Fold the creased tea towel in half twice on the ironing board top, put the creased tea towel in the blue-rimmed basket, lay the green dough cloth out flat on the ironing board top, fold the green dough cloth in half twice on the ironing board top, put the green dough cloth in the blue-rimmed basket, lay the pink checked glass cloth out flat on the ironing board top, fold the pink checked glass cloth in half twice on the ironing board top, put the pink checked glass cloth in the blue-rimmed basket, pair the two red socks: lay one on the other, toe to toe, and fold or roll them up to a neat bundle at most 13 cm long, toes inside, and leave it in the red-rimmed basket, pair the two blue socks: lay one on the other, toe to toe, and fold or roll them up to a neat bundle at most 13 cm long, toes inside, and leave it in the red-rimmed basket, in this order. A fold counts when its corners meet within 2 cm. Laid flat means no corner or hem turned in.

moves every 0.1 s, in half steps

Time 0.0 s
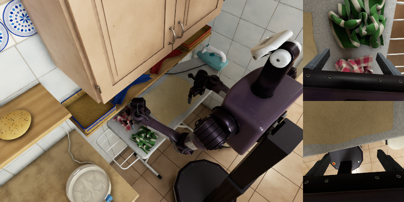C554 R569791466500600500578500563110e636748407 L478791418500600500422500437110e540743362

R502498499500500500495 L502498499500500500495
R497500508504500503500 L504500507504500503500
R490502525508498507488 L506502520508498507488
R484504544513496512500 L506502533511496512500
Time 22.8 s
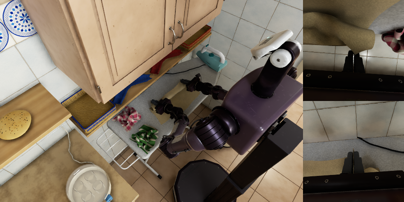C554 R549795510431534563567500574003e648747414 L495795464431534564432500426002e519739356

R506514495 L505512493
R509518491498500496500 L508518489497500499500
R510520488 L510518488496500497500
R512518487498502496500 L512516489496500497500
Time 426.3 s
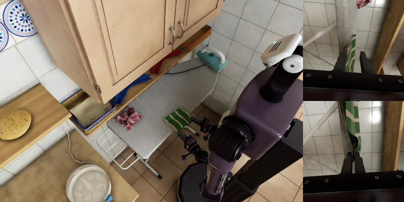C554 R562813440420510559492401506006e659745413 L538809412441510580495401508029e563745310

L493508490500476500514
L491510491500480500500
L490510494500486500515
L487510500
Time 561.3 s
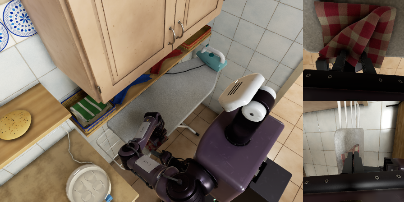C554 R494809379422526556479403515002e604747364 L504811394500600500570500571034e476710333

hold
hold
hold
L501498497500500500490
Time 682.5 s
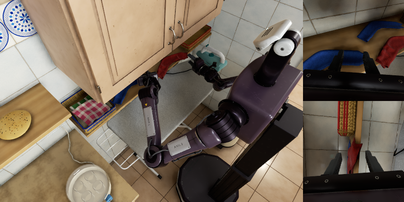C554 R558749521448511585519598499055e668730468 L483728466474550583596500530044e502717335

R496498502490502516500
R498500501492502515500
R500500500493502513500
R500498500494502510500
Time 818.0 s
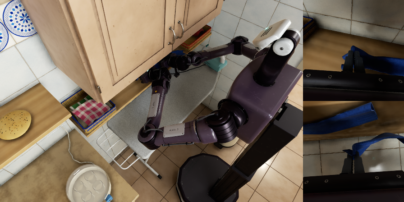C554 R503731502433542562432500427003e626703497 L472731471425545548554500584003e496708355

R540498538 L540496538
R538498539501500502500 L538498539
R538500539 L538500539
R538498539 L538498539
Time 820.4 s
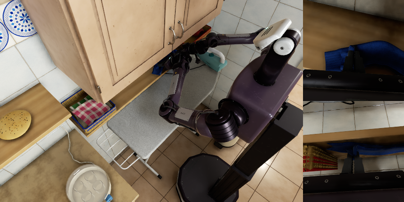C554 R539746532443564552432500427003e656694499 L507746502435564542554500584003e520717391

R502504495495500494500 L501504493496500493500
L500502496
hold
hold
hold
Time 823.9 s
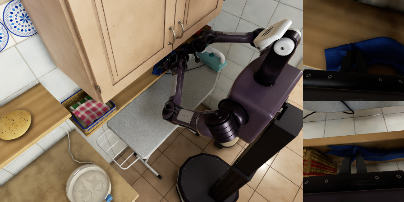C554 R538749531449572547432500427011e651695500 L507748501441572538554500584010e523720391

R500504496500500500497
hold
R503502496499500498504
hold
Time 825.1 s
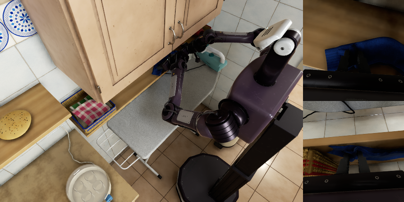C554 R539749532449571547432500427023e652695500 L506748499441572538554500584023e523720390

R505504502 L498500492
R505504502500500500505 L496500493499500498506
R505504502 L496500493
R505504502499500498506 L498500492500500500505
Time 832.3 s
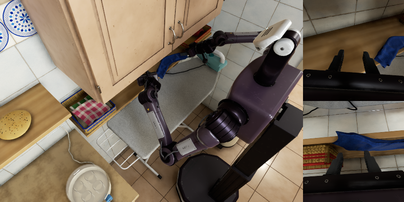C554 R549743528444565551432500426049e666690497 L483728466475550583596500529044e519735345

hold
hold
hold
hold
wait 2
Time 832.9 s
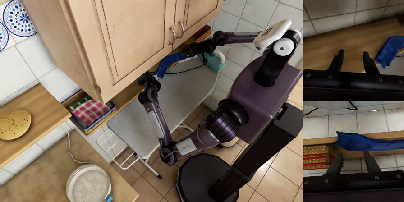C554 R549743528444565551432500426049e666690497 L483728466474550583595500530044e519735346

R504498495500502504500
R507498492499506507500
R509498491498508510500
R508496489497508513500
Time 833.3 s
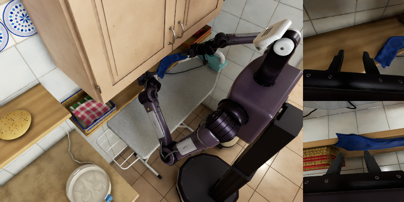C554 R550743527442562553429494430049e668689497 L483728466474550583595500530044e519735346

R510498488497508513500
R510496488497510515500
R510496488496512518500
R512496487496512518500
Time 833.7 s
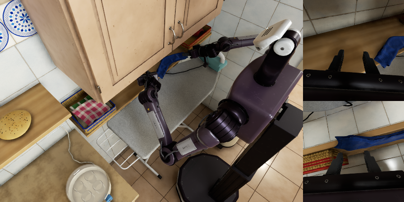C554 R552742525440556556425483436049e672688495 L483728466474550583595500530044e519735346

R512498485497512520500
R512498485496514522500
R513496486495516525500
R513498486493516526500
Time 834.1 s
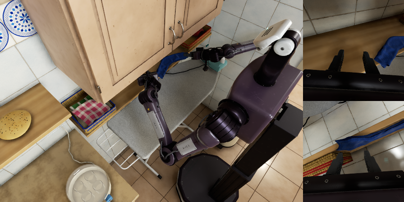C554 R555742522437548561423467446049e676688493 L483728466474550583595500530044e519735346

R513498486493518526500
R512496487495518525500
R509496491495518525500
R508498494493518526500
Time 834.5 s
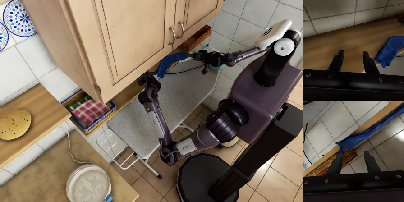C554 R557742520437539567424450459049e676691492 L483728466474550583595500530044e519735346

R507500492489514526500
R505498493487512527506
R505498493487512527500
R505502493487512527500
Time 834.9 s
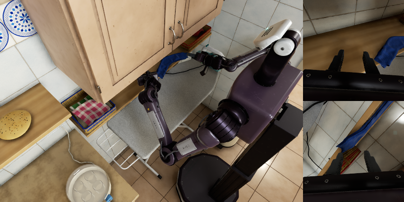C554 R559742519436533570433431472049e675694491 L483728466474550583595500530044e519735346

R504502494487512527500
R504500494486512525500
R504500494486512525500
R504502494486512525500
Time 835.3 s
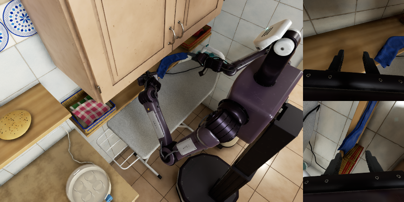C554 R559743519437529572447416487055e674698491 L483728466474550583595500530044e519735346

R504502494487510527500
R504502495487510527500
R504502495486512525500
R504502494486512525500e484520499
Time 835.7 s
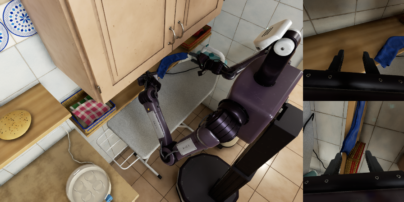C554 R560744518438524574464407500055e673703489 L483728466474550583595500530044e519735346

R504502495486512525500
R503502496487512527500
R503504496487512527500
R503502496486510525500
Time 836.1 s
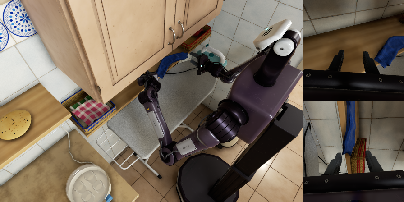C554 R561745518440520577485402513055e670707489 L483728466474550583595500530044e519735346

R505502497486512525500
R504502495486512525500
R503502496486510525500
R503500496487508527500
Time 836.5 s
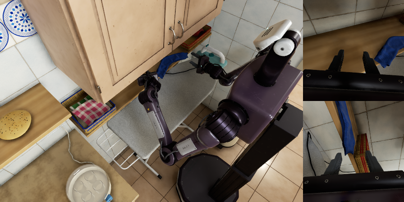C554 R561745518443517580506403525055e668711487 L483728466474550583595500530044e519735346

R501500497485508528500
R501502497484506526500
R503502496484506526500
R503500496485506528500
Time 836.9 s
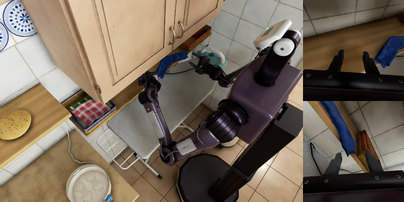C554 R561746518443515581527411536055e668714485 L483728466474550583595500530044e519735346

R503500496485506528500
R503500496484506526500e490508498
R501500497486506525500
R501500497488506524500
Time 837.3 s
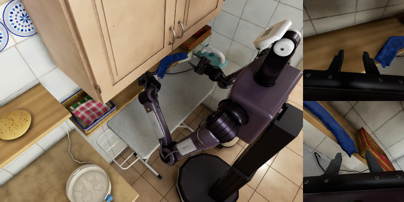C554 R562746518444513582546423544055e667716485 L483728466474550583595500530044e519735346

R503500496492504515500
Re501508493
hold
R501500497500500500500
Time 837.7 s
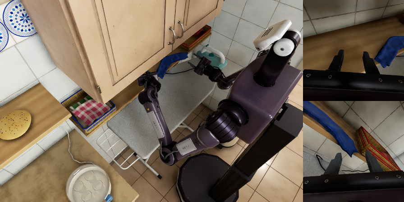C554 R562747517445513582550426545055e667717483 L483728466474550583595500530044e519735346

hold
R501498497499500503500
R501498497493502513500e500508491
R501500497487506522500e502518481
R503500496484506526500
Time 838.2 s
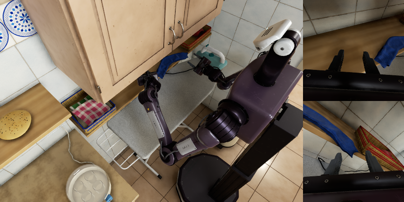C554 R562747518446512583558434548055e668719481 L483728467474550583595500530044e519734346

R503500496484506526500e502520481
R501500497486506525500
R503502496485506528500e499520480
R504500498485506528500
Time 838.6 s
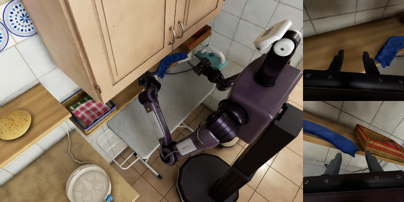C554 R562747517447511584572454551055e668723477 L483728466474550583595500530044e519735346

R502500499484506526500
R501498497484506526500
R501500497485504528500
R501500497485504528500
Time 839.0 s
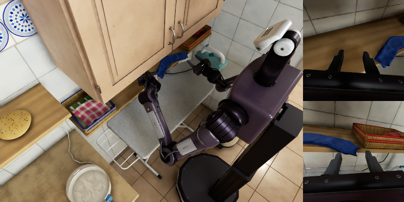C554 R562747517448510585582476553055e668725475 L483728466474550583595500530044e519735346

R501500497484504526500
R502500499484502526500
R502500499484502526500
R502500499482504527500
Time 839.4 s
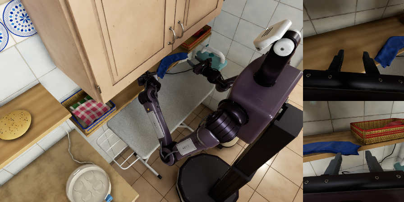C554 R562748518448510585585500552055e669726474 L483728466474550583595500530044e519735346

R501500497483504529500e496502500
R501500497485502528500
R500498500484502526500
R500498500484504526500
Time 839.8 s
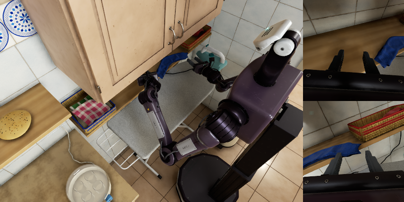C554 R562748518448511585584526548055e669726473 L483728466474550583595500530044e519735346

R502500499484504526500
R502500499484502526500
R500498500485502528500
R499500498485504528500
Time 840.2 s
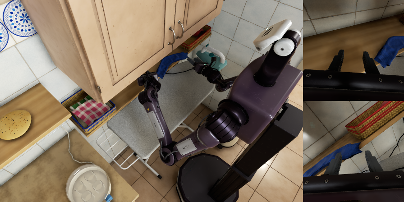C554 R562748518448510585577548542055e669727472 L483728466474550583595500530044e519735346

R501500497482504527500
R502500499482504527500
R500500500484504526500
R499500498484502526500e496502500
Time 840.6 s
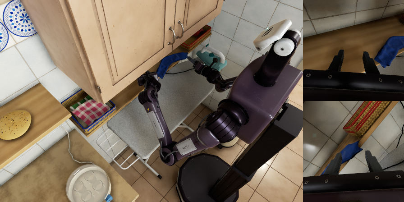C554 R561749519449511585566568531055e669728470 L483728466474550583595500530044e519735346

R499500498484502526500
R498500501485504528500
R498500501485504528500
R497500499484502526500
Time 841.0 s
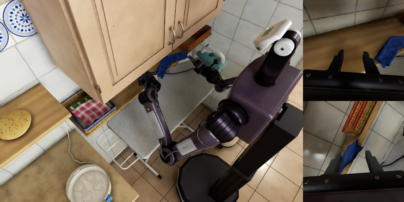C554 R561749519449510585550584520055e669729469 L483728466474550583595500530044e519735346

R497500499484502526500
R496500500484504526500
R496500502484504526500
R496500502484502526500e494502501
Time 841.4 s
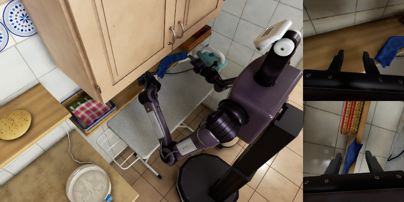C554 R560749520449510585532594508055e669731467 L483728466474550583595500530044e519735346

R496500502486502525500
R495502503487502522500
R495502503488502520500
R497500504488502517500
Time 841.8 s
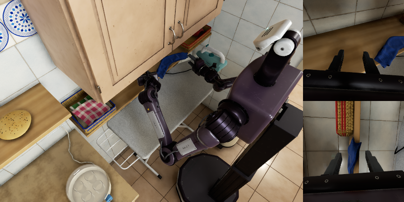C554 R558750521448510585515599497055e668731467 L483728466474550583595500530044e519735346

R497500504490502516500
R495502507495502512500
R494504510496502506500
R493504513
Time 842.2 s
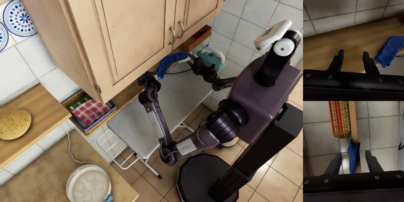C554 R557751523449510585506599491055e667732466 L483728466474550583595500530044e519735346

R492504515
R496502509
R501500502
hold
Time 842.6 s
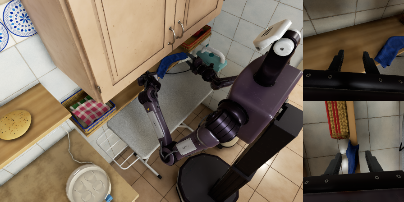C554 R556752525449511585506599491055e665733466 L483728466474550583595500530044e519735346

hold
R497496504
R493494508
R491492509
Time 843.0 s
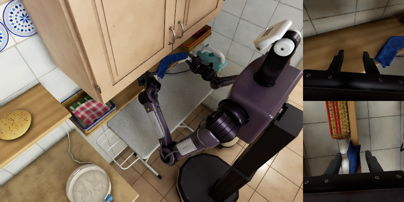C554 R555751527449511585506599491055e665733467 L483728466474550583595500530044e519735346

R493490508500500500491
R496488506
R498488505501500502477e496494513
R499484503e497492513
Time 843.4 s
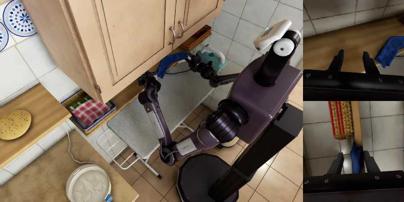C554 R553749528449510585505600491039e664732468 L483728466474550583595500530044e519735346

R502484499e500496504
hold
hold
R501498497
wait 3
R502498499
hold
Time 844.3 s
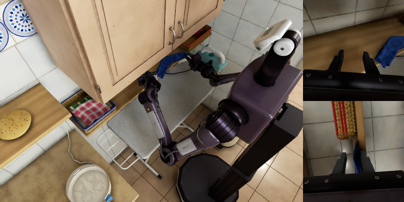C554 R554747529449510585505600491032e664731469 L483728466474550583595500530044e519735346

hold
hold
R502498499500500500495
hold
R501498497
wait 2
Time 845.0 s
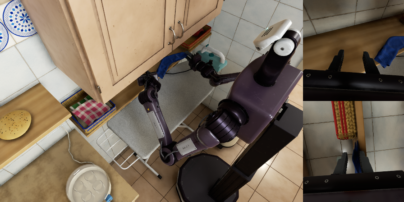C554 R554747529449510585505599491027e664731469 L483728466474550583595500530044e519735346

hold
R501500497500500500495
R501502497
R501502497500498500496
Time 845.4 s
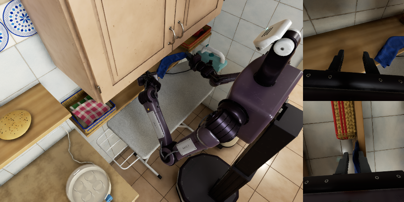C554 R553748529449510585505599491022e664732469 L483728466474550583595500530044e519735346

R503504496
R504504498500500500495
R501504497
R501502497500500500496
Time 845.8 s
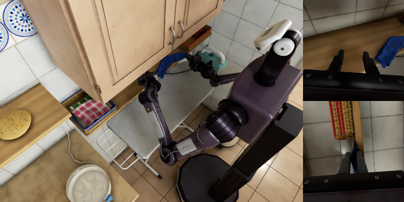C554 R554749529448510585505599491013e664732469 L483728466474550583595500530044e519735346

R503502496
R504504498500500500492
R501504497
R501504497
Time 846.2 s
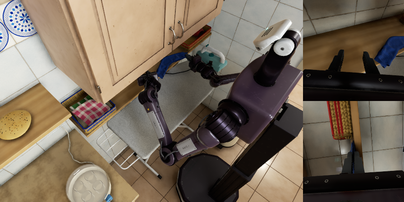C554 R554750528448510585505599491003e664732468 L483728466474550583595500530044e519735346

R501504497
hold
hold
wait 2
R504496498503500496500
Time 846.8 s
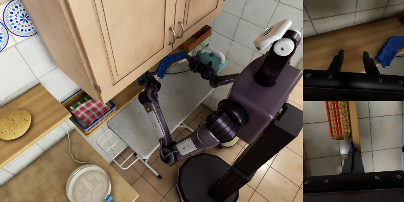C554 R554751528448510585505599491003e664732468 L483728466474550583595500530044e519735346

R504492498505500493500
R501488497506498490500
R501486497507498487500
R501486497509498487500
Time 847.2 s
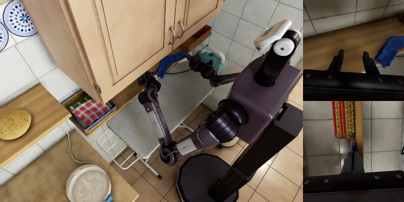C554 R554749528448511585513599495003e665731469 L483728466474550583595500530044e519735346

R500484496510498484500
R498484496512498480500
R498484496514498479500
R498482496513498478500
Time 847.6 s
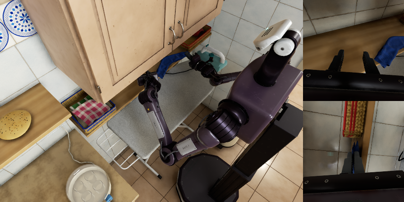C554 R553746528448510585527596505003e664730471 L483728466474550583595500530044e519735346

R497484495515498477500e492492515
R496484493517496476500e492494515
R495486496516496474500e492496511
R495486494514498475500e488498508
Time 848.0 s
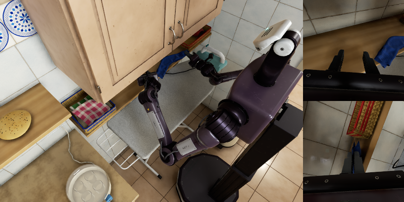C554 R552743527448511585544588516003e663729473 L483728466474550583595500530044e519735346

R494484492515498477500 L501498497
R493488490516496474500
R494488492516496474500
R492486493515496477500
